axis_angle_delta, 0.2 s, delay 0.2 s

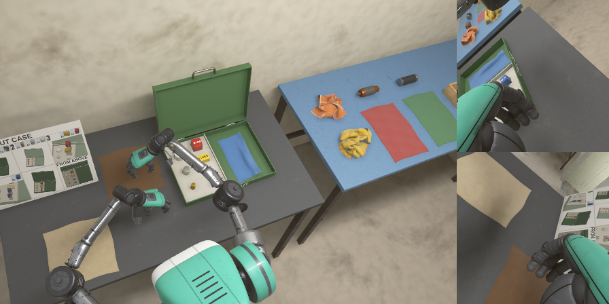R 637 -88 161, 0 0 -100, 18 98 0, 44, tips 15 17 124, 21 77 125, 4 76 125, -12 77 122, -28 79 110. L 452 -58 162, 0 -1 -100, 18 98 0, 44, tips 15 -18 124, 21 -77 125, 4 -76 125, -12 -77 122, -28 -78 109. Base. Camera -159 205 1637, 40 -37 -83, -54 -84 12

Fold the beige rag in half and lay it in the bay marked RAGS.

right position: 0.0 0.0 0.0; gripper: 4.4; thumb: 0.0 -0.1 0.0; index: 0.0 0.0 0.0; middle: 0.0 0.1 0.0; ring: 0.0 0.0 0.0; little: 0.0 0.0 0.0
left position: 0.0 0.0 0.0; gripper: 4.3; thumb: 0.0 0.0 0.0; index: 0.0 0.0 0.0; middle: 0.1 0.0 0.0; ring: 0.0 0.0 0.0; little: 0.0 0.0 0.0
base: -0.8 11.1 0.0
